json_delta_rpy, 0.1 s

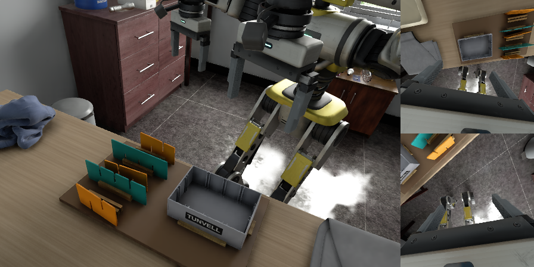R 358 -186 995, 0 0 -100, 0 -100 0, 110. L 509 176 1080, 0 0 -100, 0 -100 0, 110. Base. Camera 853 384 1311, -56 -56 -61, -75 66 9

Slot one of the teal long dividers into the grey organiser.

{}
